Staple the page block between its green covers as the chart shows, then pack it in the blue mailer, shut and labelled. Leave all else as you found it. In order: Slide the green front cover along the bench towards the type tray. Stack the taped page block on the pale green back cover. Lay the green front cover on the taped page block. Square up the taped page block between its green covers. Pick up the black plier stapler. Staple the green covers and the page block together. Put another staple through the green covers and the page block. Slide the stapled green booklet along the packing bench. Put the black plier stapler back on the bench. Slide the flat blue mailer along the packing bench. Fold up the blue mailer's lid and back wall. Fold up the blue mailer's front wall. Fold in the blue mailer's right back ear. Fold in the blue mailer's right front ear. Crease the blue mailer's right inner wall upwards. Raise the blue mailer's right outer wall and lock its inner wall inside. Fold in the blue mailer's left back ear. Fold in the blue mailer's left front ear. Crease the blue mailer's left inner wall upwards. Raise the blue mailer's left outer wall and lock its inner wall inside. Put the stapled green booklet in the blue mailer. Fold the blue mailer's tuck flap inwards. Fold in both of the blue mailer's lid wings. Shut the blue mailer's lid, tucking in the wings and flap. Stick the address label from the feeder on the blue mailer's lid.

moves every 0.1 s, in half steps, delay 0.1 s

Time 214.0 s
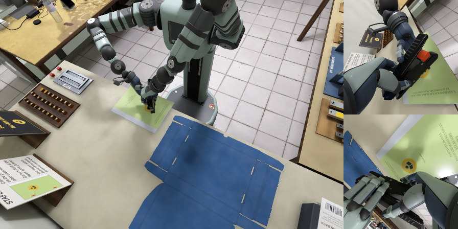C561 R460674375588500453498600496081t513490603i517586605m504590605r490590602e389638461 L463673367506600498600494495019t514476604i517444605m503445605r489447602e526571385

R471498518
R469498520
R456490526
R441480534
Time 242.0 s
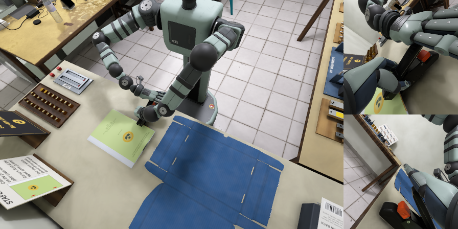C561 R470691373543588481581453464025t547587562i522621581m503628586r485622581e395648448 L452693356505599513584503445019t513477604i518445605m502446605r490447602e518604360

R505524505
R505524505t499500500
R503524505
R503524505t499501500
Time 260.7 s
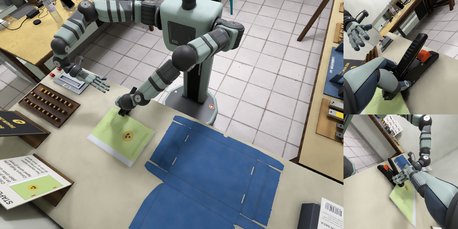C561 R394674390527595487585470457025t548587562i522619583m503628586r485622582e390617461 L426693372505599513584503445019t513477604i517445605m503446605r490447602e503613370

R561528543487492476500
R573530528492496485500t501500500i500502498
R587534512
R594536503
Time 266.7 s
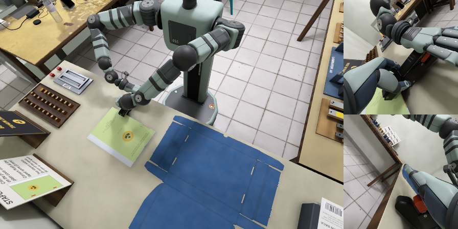C561 R445699389541589479582454465025t546587562i522621581m503629586r485622582e389636466 L426693372505599513584503446019t513477604i519445605m503446605r490447603e503613370

hold
hold
R501538508
R503540508t499500500
hold
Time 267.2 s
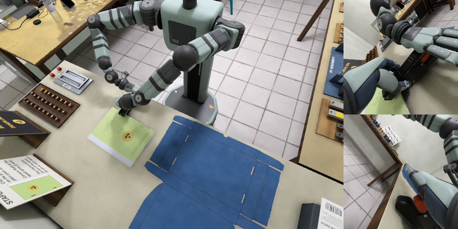C561 R445700389541589479582454465024t546588562i522621581m503629586r485622582e389636466 L426693372505599513584503446019t513477604i519445605m503446605r490447603e503613370

Rt500500501
Rt500500501
hold
R501530506t501500500e503520494
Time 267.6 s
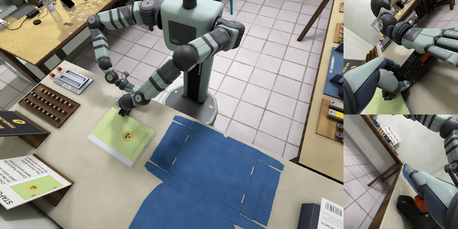C561 R445700390541589479582454465025t547587562i522621581m503629586r485622582e389637466 L426693372505599513584503445019t513477604i519445605m503446605r490447603e503613370

R500504502e502510502
R496474497
R495452493
R491440493t498500501
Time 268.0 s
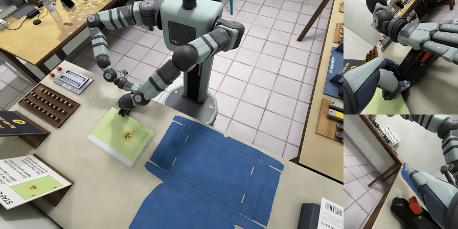C561 R444696389541589481581455464026t549587562i522621581m503629586r485622582e389636467 L426693372505599513584503445019t513477604i519445605m503446605r490447603e503613370

R468450512
R443472532
R429486543t499501500
R427488544
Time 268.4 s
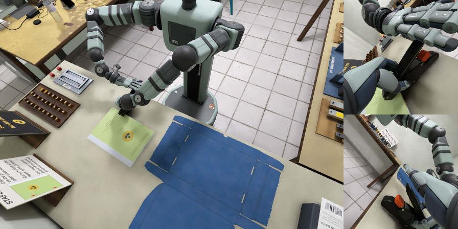C561 R435687393542588481581453464025t546587563i522621581m503629586r485622582e388632473 L426693372505599513584503445019t513477604i519445605m503446605r490447603e503613370

R425488544
R427486542t501500500
R430488541
R431488533502500502500t499500500
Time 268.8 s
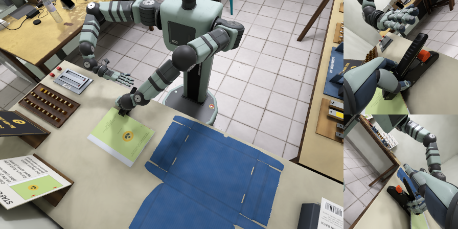C561 R418684402543588480581453464025t547587563i522621581m503629586r485622582e389629481 L426693372505599513584503445019t513477604i519445605m503446605r490447603e503613370

R452488481498504512500t499500500e500494474
R474490424493508523500
R485492395492510529500
R485490391492512529500
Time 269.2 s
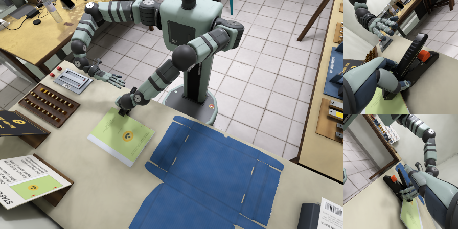C561 R408682394532592476584460462025t546587563i522621581m503629586r485622582e388627478 L426693372505599513584503445019t513477604i519445605m503446605r490447603e503613370

R485488393490514529500
R485488395490514531500
R483492391492514531500m497499502
R485498391494514531500i499499502m493498503e516492413
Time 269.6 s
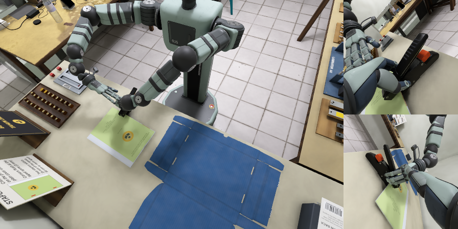C561 R404679371511594467587475457028t546587563i526623578m508632581r485622582e389623463 L427693371505599514584503446019t513477604i519445605m503446605r490447602e503613369

R486500387493516533500i496497504m496497504
R485498391493516533500i497498503m498498502
R485490395491514533500i499499501
R487490403490512529500
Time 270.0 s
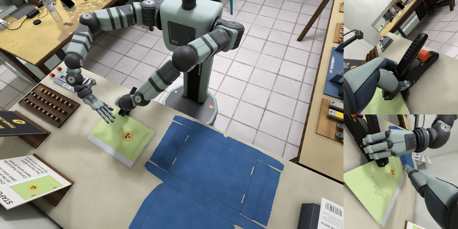C561 R399678344485591462586493449025t546587563i523621581m503628586r485622582e396620440 L426693372505599513584503445019t513477604i519445605m503446605r490447603e503613370

R493492438493508519500
R499496480
hold
hold
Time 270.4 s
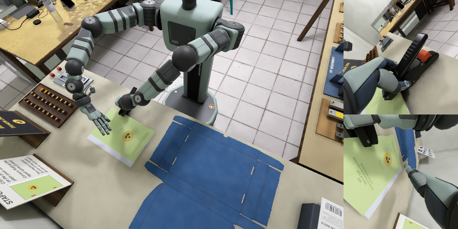C561 R397677336476588460584498446025t546587563i523620581m503628586r485622582e400619434 L426693372505599513584503445019t513477604i519445605m503446605r490447603e503612370

Lt503471488i498516494r500506497
hold
hold
hold
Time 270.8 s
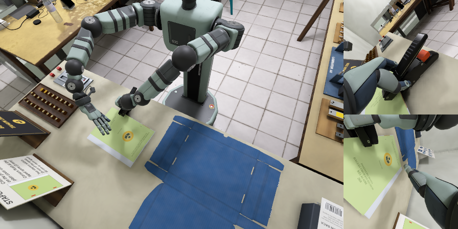C561 R397677336476588460584498446025t546587563i523620581m503628586r485622582e399619434 L426693372505599513584503445019t514477604i519445605m503446605r489447602e503613370

R504500503
hold
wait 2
Rt504499500
Rt520483508i498497503m500498502r501499501
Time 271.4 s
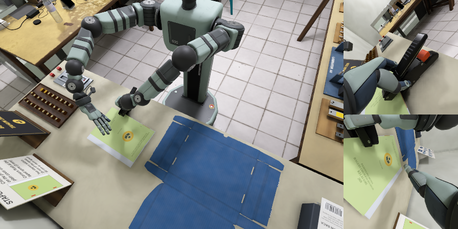C561 R397678336476588460584498446025t546587563i523620581m503628586r485622582e399619434 L426693372505599513584503445019t514477604i519445605m503446605r489447602e503613370

Rt524455522i497494506m500495503r502497502
Rt507427532i496492507m500486505r503496503
Rt470413526i497493505m500486503r503492504
Rt445423507m500492501r503495502
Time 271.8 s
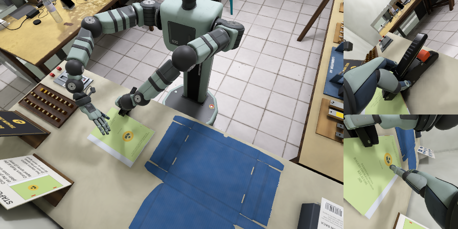C561 R397678336476588460584498446059t570547584i520615587m503621590r487619584e399619434 L426693372505599513584503445019t514477604i519445605m503446605r489447602e503613370

Rt455453495i499498501m500496500
Rt475477490m500498500r501498501 Lt501471488r501505498
Rt490491493
Rt497496496r500498501
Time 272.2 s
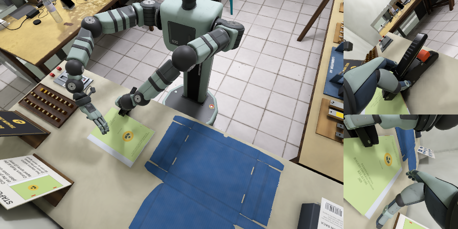C561 R397678336476588460584498446081t516471592i518610590m503611591r490613587e399619434 L426693372505599513584503445019t514477604i519445605m503446605r490447602e503613370

Rt496499498
R512512490t499500499
R525534467500502500500
R534554448
